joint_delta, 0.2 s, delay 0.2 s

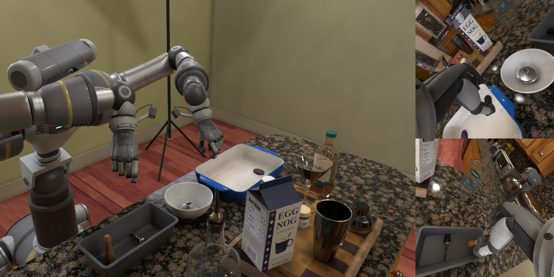R joints 137 24 -100 102 -98 101 -71, 608 -59 238, 0 0 -100, 80 -60 0, 25, tips 13 13 90, 13 66 92, 5 36 63, -8 34 56, -18 33 51. L joints -21 115 41 118 85 -49 38, 590 264 158, 0 0 -100, -97 26 0, 19, tips 13 -18 90, 14 -61 92, 5 -37 62, -8 -33 55, -18 -33 50. Torso joints 205. Camera 1203 -535 718, -55 71 -44, 78 62 3

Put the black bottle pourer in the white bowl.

R497430402460552493688501t500500500i500500500m500500500r500500500l500501500 L606375487461517367427501t500501500i500499499m500500500r500500499l500500500 T499
